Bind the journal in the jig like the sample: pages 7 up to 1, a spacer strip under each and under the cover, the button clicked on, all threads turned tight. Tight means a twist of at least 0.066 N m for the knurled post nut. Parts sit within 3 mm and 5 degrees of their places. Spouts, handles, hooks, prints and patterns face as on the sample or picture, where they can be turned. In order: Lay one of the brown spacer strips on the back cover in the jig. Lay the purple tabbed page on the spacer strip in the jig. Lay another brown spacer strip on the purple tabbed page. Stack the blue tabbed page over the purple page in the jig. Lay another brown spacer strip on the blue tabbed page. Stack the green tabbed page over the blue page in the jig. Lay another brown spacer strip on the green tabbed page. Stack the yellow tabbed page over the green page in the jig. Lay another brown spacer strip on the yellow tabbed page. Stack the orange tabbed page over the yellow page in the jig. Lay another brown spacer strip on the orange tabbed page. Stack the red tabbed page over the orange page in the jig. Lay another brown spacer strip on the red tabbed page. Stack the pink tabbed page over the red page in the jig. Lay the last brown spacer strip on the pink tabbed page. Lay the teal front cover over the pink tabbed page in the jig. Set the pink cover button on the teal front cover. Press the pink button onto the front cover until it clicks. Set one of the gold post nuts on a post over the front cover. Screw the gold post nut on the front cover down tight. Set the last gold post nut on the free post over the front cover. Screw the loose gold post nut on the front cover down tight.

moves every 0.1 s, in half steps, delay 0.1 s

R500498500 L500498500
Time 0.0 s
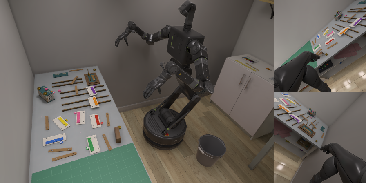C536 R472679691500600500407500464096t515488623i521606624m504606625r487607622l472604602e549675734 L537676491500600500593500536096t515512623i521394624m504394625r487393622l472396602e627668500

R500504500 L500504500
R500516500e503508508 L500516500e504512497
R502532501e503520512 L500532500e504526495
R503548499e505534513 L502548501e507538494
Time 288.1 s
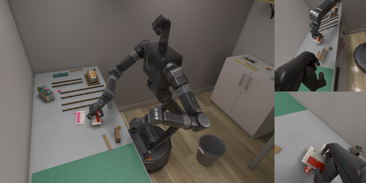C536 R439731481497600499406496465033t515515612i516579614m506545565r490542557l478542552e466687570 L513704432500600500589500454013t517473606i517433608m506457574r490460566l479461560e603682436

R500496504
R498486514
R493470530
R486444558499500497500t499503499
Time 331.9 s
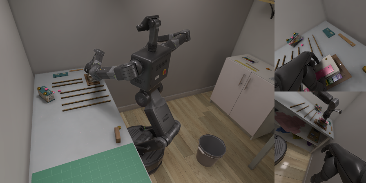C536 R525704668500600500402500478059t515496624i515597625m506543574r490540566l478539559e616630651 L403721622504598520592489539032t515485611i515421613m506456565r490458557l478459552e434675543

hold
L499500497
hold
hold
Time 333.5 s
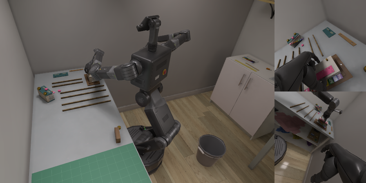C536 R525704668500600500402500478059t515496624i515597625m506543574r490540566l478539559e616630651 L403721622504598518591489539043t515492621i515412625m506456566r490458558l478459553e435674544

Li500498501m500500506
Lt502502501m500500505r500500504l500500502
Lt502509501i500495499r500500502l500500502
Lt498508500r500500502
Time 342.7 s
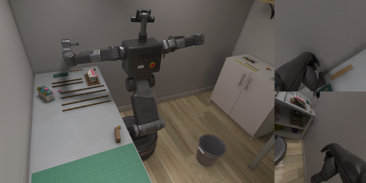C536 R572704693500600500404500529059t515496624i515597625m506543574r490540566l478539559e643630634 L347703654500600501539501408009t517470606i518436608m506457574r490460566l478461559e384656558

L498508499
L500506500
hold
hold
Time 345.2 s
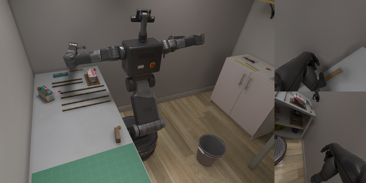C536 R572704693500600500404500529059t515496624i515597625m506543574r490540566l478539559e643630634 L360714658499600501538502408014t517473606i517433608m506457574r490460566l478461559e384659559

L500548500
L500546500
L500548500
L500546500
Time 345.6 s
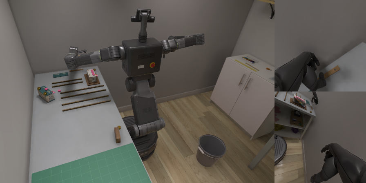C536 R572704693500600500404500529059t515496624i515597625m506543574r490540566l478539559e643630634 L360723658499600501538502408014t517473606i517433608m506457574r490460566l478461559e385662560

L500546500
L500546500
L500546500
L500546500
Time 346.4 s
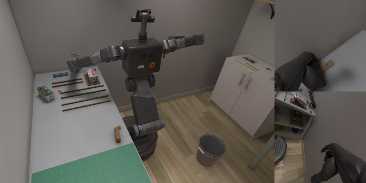C536 R572704693500600500404500529059t515496624i515597625m506543574r490540566l478539559e643630634 L360741658499600501538502408014t517473606i517433608m506457574r490460566l478461559e388670563

L500514500
hold
Lt500498501i500502501
Lt500496501i500504501
hold
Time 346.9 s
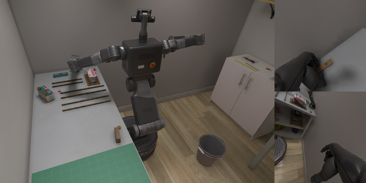C536 R573704693500600500404500529059t515496624i515597625m506543574r490540566l478539559e643630634 L360742658499600502538502408013t517473606i517434607m506457574r490460566l478461559e388670563

Li500505501
Lt500497500i500505500
hold
Lt500502500i500500501
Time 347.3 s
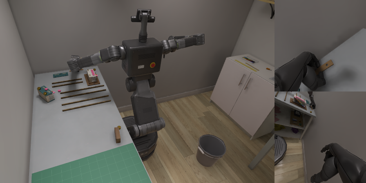C536 R573704693500600500404500529059t515496624i515597625m506543574r490540566l478539559e643630634 L360742659499600502538503408007t517470605i518439607m506457574r490460566l478461559e388670563

Lt501500500i500501500m500500498r500500498l501500499
Lm500500497r500500497l501500498
L501506498i500502500m500500497r500500497l501500497
L501500498t500499500m500500497r500500497
L501486498
L501472498t500499500m500500498r500499498l500499499
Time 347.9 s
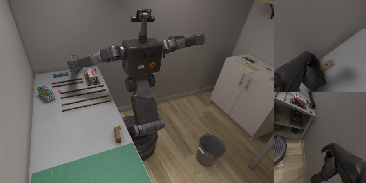C536 R573704693500600500404500529059t515496624i515597625m506543574r490540566l478539559e643630634 L360742658499600502538502408007t517470606i518439607m506457570r490460562l479461556e388670563

L500462500i500503499m500500498
L500462500t500498499
L500470500
L500480500t500498499
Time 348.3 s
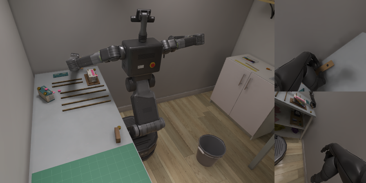C536 R572704693500600500404500529059t515496624i515597625m506543574r490540566l478539559e643630634 L360735658499600502538502408006t518469606i518439608m506457568r490459561l479460555e387667561

hold
hold
hold
L504488495500506500500e495484491
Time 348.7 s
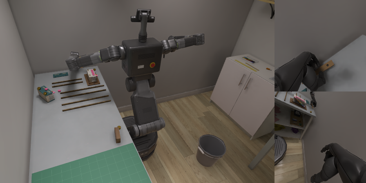C536 R572704693500600500404500529059t515496624i515597625m506543574r490540566l478539559e643630634 L360733658499600502538502408006t518469607i518439608m506457568r490459561l479460555e386666561

L512472488501514498500
L523446475501526498500
L533428463501538498500
L546418449499550497500
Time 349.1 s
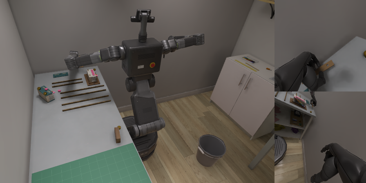C536 R572704693500600500404500529059t515496624i515597625m506543574r490540566l478539559e643630634 L363726655500600502526502404006t518469607i518439608m506457568r490459561l479460555e385660555

L555422440499560497500
L561440436499566497500
L561466436498568495500
L561486436498568495500
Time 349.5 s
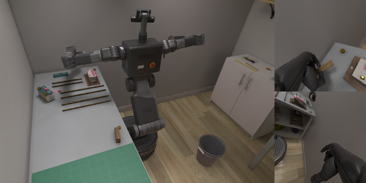C536 R572704693500600500404500529059t515496624i515597625m506543574r490540566l478539559e643630634 L374713643501600501486501401006t518469607i518439608m506457568r490459561l479460555e385651544

L562494434498568495500
L562500434497568496500
L562500434495568496500
L561500436495568497500
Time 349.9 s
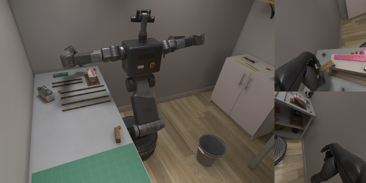C536 R572704693500600500404500529059t515496624i515597625m506543574r490540566l478539559e643630634 L386712629503600499442501418006t518469607i518439608m506457568r490459561l479460555e386648539

L561502438496566498500
L552506447496556498500
L540512457496546498500
L529520472496532498500
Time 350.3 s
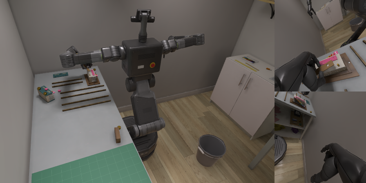C536 R572704693500600500404500529059t515496624i515597625m506543574r490540566l478539559e643630634 L398712617503600495414500449006t518469607i518439608m506457568r490459561l479460555e386647537

L517524484498518499500
L508522493
L501516498
L499510502
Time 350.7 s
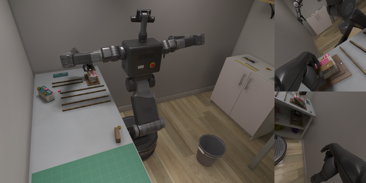C536 R572704693500600500404500529059t515496624i515597625m506543574r490540566l478539559e643630634 L401717614502600494409500459006t518469607i518439608m506457568r490459561l479460555e386648538

hold
L499502502
L499500502500502500500
hold
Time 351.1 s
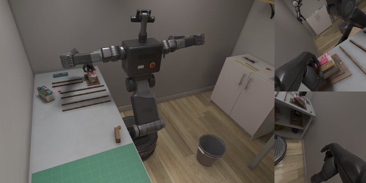C536 R572704693500600500404500529059t515496624i515597625m506543574r490540566l478539559e643630634 L401718614502600494409500459006t518469607i518439608m506457568r490459561l479460555e386648538

hold
hold
L498500499496500498500
L498502499495500497500
hold
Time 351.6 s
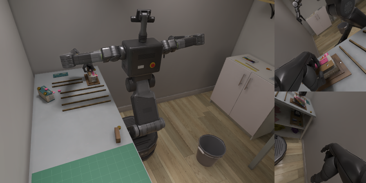C536 R573704693500600500404500529059t515496624i515597625m506543574r490540566l478539559e643630634 L401718614503600493408500460006t518469607i518439608m506457568r490459561l479460555e386649539

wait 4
L500498500
hold
hold
hold
L500504500
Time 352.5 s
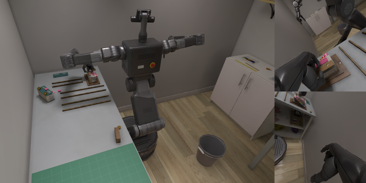C536 R572704693500600500404500529059t515496624i515597625m506543574r490540566l478539559e643630634 L401718614503600492408500460006t518469607i518439608m506457568r490459561l479460555e386649539

L500508500
L502510501
L503508504
L502508501
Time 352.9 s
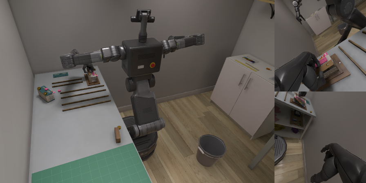C536 R572704693500600500404500529059t515496624i515597625m506543574r490540566l478539559e643630634 L401720614503600492408500460006t518469607i518439608m506457568r490459561l479460555e386650539

hold
L496502498
L494502499
L496502500
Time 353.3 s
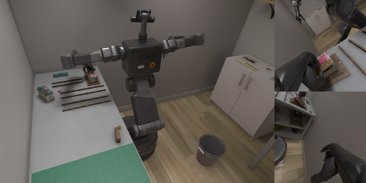C536 R573704693500600500404500529059t515496624i515597625m506543574r490540566l478539559e643630634 L401721613503600492408500460006t518469607i518439608m506457568r490459561l479460555e386650539

L499504502
L501504503
L501504503
hold
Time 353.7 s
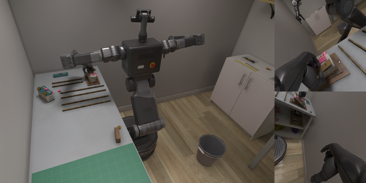C536 R572704693500600500404500529059t515496624i515597625m506543574r490540566l478539559e643630634 L401721614503600492408500460006t518469607i518439608m506457568r490459561l479460555e386650540

hold
hold
hold
L500496500
L499492502
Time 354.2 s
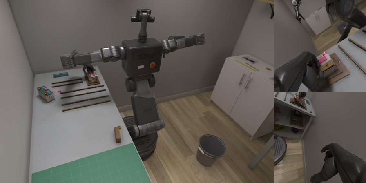C536 R572704693500600500404500529059t515496624i515597625m506543574r490540566l478539559e643630634 L401721614503600492408500460006t518469607i518439608m506457568r490459561l479460555e386650540

L499488502
L499488502
L498488499
L498490499
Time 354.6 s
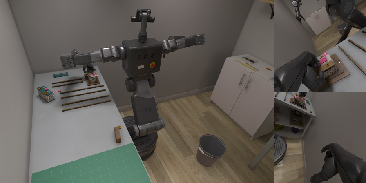C536 R572704693500600500404500529059t515496624i515597625m506543574r490540566l478539559e643630634 L401719614503600492408500460006t518469607i518439608m506457568r490459561l479460555e386649539

L499492502
hold
hold
hold
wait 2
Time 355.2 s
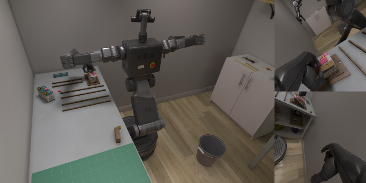C536 R572704693500600500404500529059t515496624i515597625m506543574r490540566l478539559e643630634 L401718614503600492408500460006t518469607i518439608m506457568r490459561l479460555e386649539

L500500500500498500500
L500498500
L499498502500498500500
L501498503502498501500
L501502503
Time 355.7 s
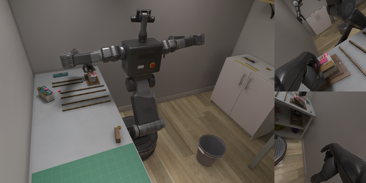C536 R572704693500600500404500529059t515496624i515597625m506543574r490540566l478539559e643630634 L401718614503600492409500459006t518469607i518439608m506457568r490459561l479460555e386649539

L499506502
L501510503
L504510502
L504508502
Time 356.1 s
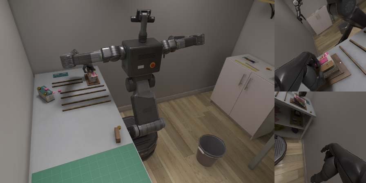C536 R572704693500600500404500529059t515496624i515597625m506543574r490540566l478539559e643630634 L401720614503600493409500459006t517469607i518439608m506457568r490459561l479460555e386649539

L500504500
L496502500
L494502499
L497502501
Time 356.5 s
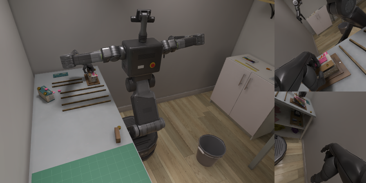C536 R572704693500600500404500529059t515496624i515597625m506543574r490540566l478539559e643630634 L401721614503600493409500459006t518469607i518439608m506457568r490459561l479460555e386649539

L502502501
L502504501
L501504503
hold
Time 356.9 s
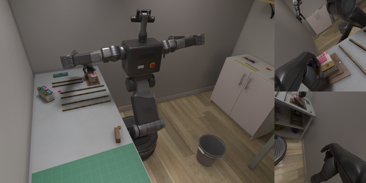C536 R572704693500600500404500529059t515496624i515597625m506543574r490540566l478539559e643630634 L401722614503600493409500459006t518469607i518439608m506457568r490459561l479460555e386650539

L499500502
hold
hold
L499500502498498499500
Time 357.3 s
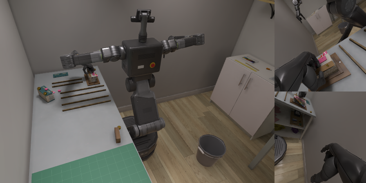C536 R572704693500600500404500529059t515496624i515597625m506543574r490540566l478539559e643630634 L401722614503600493409500459006t518469607i518439608m506457568r490459561l479460555e386650539

hold
L499498502500498500500
L499498502500498500500
L499500502498498499500
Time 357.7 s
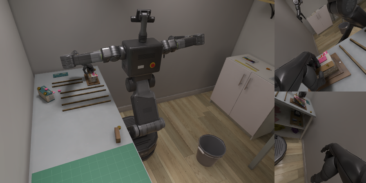C536 R572704693500600500404500529059t515496624i515597625m506543574r490540566l478539559e643630634 L401722614503600492410500457006t518469607i518439608m506457568r490459561l479460555e386650539

L499500502496498498500
L499500502496500498500
L499500502
L499500502498500499500
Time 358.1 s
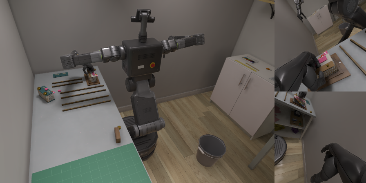C536 R572704693500600500404500529059t515496624i515597625m506543574r490540566l478539559e643630634 L401722614504599490410500457006t518469607i518439608m506457568r490459561l479460555e386651540

hold
hold
L499500502491502505500
L499502502483502507500
L501504503486502507500
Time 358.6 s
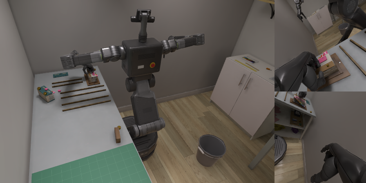C536 R573704693500600500404500529059t515496624i515597625m506543574r490540566l478539559e643630634 L401722614503599486410497458006t518469607i518439608m506457568r490459561l479460555e386652542

L502508501492502503500t499499499
L500506500t500499500i500501500
Lt500501500i500499500
Li500498501
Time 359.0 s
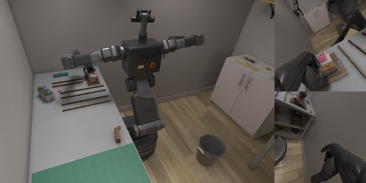C536 R573704693500600500404500529059t515496624i515597625m506543574r490540566l478539559e643630634 L401723614501598481409493459006t517469607i518439608m506457568r490459561l479460555e386654543

Lt500502500i500497500
Lt500503500i499496501
Lt500503500i499495501
Li499494501
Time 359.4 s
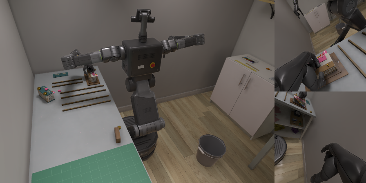C536 R572704693500600500404500529059t515496624i515597625m506543574r490540566l478539559e643630634 L401723614501598481409493459010t517472607i518438607m506457568r490459561l479460555e386654543

Li499494501
Li499494502
hold
Li499495502
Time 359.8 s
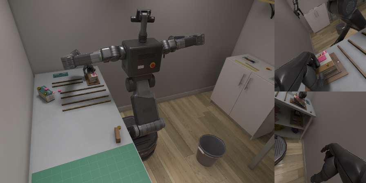C536 R572704693500600500404500529059t515496624i515597625m506543574r490540566l478539559e643630634 L401723614501598481409493459012t518473607i518435607m506457568r490459561l479460555e386654543

hold
Li499495503
hold
Li499495503
Lt499505500i498488502m500500503r500500502l500500502
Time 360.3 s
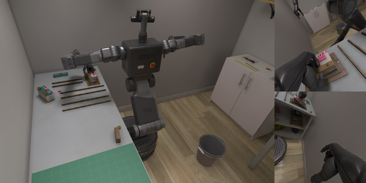C536 R572704693500600500404500529059t515496624i515597625m506543574r490540566l478539559e643630634 L401723614501598482409493459013t518473607i518434607m506457568r490459561l479460555e386654543

Li498487502m500500504
Li498487502m500500505r500500503
Li498490502l500500502
L501502503t500504500i498486502r500500502
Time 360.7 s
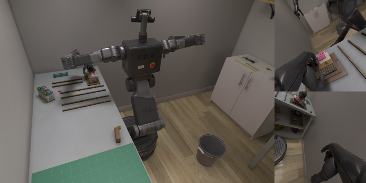C536 R573704693500600500404500529059t515496624i515597625m506543574r490540566l478539559e643630634 L401722614501598482409493459021t517478607i517428607m506457573r490459563l479460557e386653543

L501494503t499508501i497482502m500500501r500500502
L501484503i497483503l500501501
L501476503t499504501i498488502
L494474508i499495501
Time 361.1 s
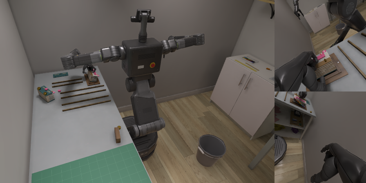C536 R572704693500600500404500529059t515496624i515597625m506543574r490540566l478539559e643630634 L401720614501598481409493459037t516485608i514411609m506457574r490459566l478460559e386653543

L483478521i501507500
L469484536i501511499e495514533
L456484550i501510499
L455484552
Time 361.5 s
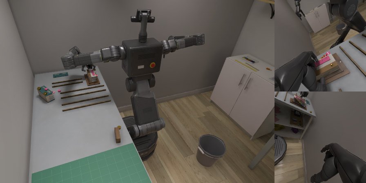C536 R573704693500600500404500529059t515496624i515597625m506543574r490540566l478539559e643629634 L396716619501598481409493459034t515486608i515417609m506457574r490459566l478461559e385655549

L468488540
L481492522i500501500
L491496509
hold
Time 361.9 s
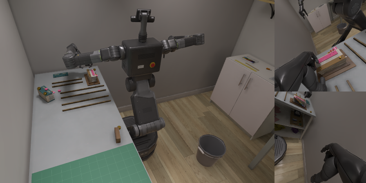C536 R572704693500600500404500529059t515496624i515597625m506543574r490540566l478539559e643630634 L390714626501598481409493459032t515486608i515420609m506457574r490459566l478461559e385658555

hold
hold
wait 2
L491498500500494500500t500503504i500497504
L478498500503486499500
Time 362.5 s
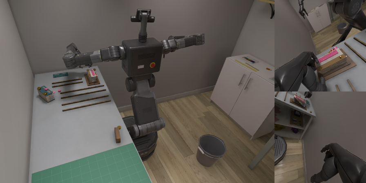C536 R572704693500600500404500529059t515496624i515597625m506543574r490540566l478539559e643630634 L390714626500598481409493459032t515486608i515420609m506457574r490459566l478461559e385658555

L455498501504474500500
L436500500504464500500
L414500499506450501500
L397500498508440502500
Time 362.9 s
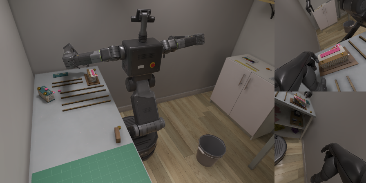C536 R572704693500600500404500529059t515496624i515597625m506543574r490540566l478539559e643630634 L381714626504599484419494441037t515489612i515418613m506457574r490459566l478461559e385656551

L392498499508436502500
L389498500509434504500
L391498501508436506500
L391500501508434506500
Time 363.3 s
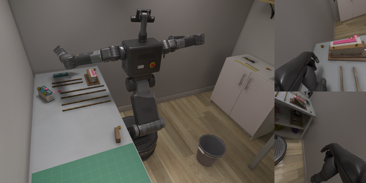C536 R572704693500600500404500529059t515496624i515597625m506543574r490540566l478539559e643630634 L359714626508599493454497411037t515489612i515418613m506457574r490459566l478461559e385655548

L391502501506434507500
L391504501506434507500e498498508
L392514504505434509500
L398530505504438511500
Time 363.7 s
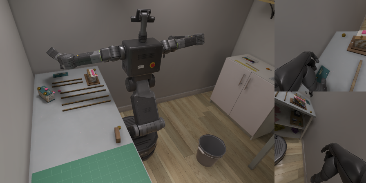C536 R572704693500600500404500529059t515496624i515597625m506543574r490540566l478539559e643630634 L336714626506600500498501400037t515489612i515418613m506457574r490459566l478461559e385655550

L412544504502446510500
L429550504503456508500
L452544504502468505500
L471534504500482504500
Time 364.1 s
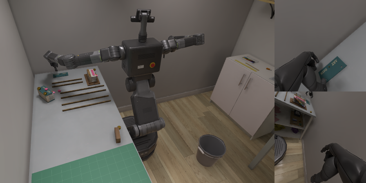C536 R572704693500600500404500529059t515496624i515597625m506543574r490540566l478539559e643630634 L319723626500600504534503406037t515489612i515418613m506457574r490459566l478461559e385661557

L488522503498492504500
L498516504
L502510501
hold
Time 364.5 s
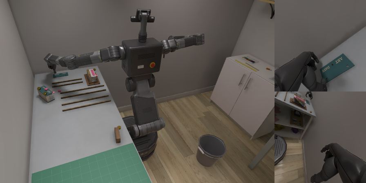C536 R572704693500600500404500529059t515496624i515597625m506543574r490540566l478539559e643630634 L316728627499600503539503408037t515489612i515418613m506457574r490459566l478461559e385662559

hold
L501500503
hold
hold
